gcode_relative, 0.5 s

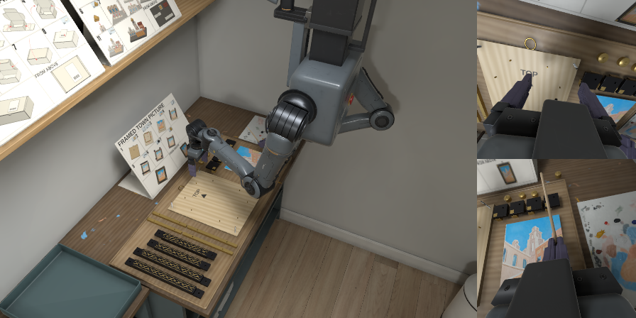R 279 -194 86, 76 0 -65, 0 -100 0, 5. L 464 91 103, 0 0 -100, 0 -100 0, 94. Base. Camera -240 1229 1370, 30 -67 -68, -90 -43 2

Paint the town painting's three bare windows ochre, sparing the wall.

T1 G91 G1 X-13.2 Y-0.1 Z0.0 A0.0 B0.0 C0.0 S0.2
